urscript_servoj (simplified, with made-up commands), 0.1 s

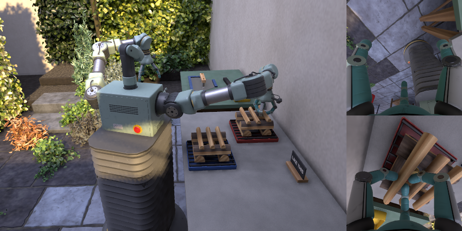R joints 10 110 -18 89 -101 100 34, 323 -626 964, 0 0 -100, -31 95 0, 22, tips 0 -23 132, 13 10 130, -14 10 131. L joints 120 25 -102 83 -102 116 -58, 522 132 1063, 0 0 -100, 26 -97 0, 142, tips 0 82 147, 71 -41 147, -71 -41 147. Torso joints 278. Base. Camera -1016 -567 1624, 84 29 -46, 31 -95 -4
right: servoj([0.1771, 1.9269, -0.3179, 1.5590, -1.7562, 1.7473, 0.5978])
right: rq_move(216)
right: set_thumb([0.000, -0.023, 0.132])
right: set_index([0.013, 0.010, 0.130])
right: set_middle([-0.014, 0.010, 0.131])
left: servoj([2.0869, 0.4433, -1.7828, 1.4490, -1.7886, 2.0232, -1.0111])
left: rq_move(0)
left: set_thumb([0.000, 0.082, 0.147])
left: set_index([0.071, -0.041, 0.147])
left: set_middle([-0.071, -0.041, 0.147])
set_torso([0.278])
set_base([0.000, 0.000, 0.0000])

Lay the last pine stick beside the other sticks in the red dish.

right: servoj([0.1773, 1.9230, -0.3208, 1.5635, -1.7590, 1.7420, 0.6032])
right: rq_move(242)
right: set_thumb([0.000, -0.018, 0.130])
right: set_index([0.011, 0.007, 0.129])
right: set_middle([-0.012, 0.006, 0.129])
left: servoj([2.0873, 0.4439, -1.7825, 1.4507, -1.7888, 2.0230, -1.0100])
set_base([0.000, 0.000, 0.0001])
